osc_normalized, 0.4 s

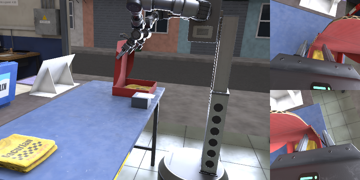R 620 -130 1099, 62 0 -78, 0 -100 0, 50. L 610 145 1099, 62 5 -78, 8 -100 0, 50. Base. Camera 11 1652 1331, 28 -92 -28, -95 -31 4

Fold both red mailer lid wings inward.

[-0.060, -0.020, -0.016, 0.013, -0.022, 0.002, -0.20, -0.059, 0.023, -0.010, -0.009, -0.019, -0.016, -0.20, 0.000, 0.000, 0.000]
